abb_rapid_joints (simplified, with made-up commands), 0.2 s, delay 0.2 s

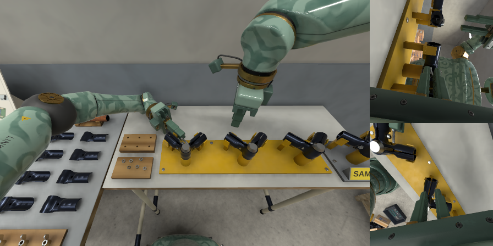R joints 143 30 -128 116 -82 77 -25, 428 -141 160, -1 0 -100, 94 -33 -1, 16. L joints 89 15 -119 56 -33 117 -76, 437 14 75, -73 -68 0, -6 6 100, 8. Torso joints 270. Base. Head 0 50. Camera 172 0 451, 64 0 -77, 0 -100 0
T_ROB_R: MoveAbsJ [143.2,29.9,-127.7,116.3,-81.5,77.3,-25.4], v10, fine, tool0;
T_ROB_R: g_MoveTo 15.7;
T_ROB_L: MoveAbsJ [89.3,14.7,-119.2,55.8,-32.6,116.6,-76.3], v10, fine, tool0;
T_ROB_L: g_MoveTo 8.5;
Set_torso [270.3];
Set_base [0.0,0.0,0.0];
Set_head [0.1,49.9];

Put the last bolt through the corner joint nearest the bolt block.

T_ROB_L: MoveAbsJ [89.5,15.0,-119.0,57.3,-31.8,114.8,-75.3], v30, fine, tool0;
T_ROB_L: g_MoveTo 0.0;
Set_base [-0.1,0.1,0.0];
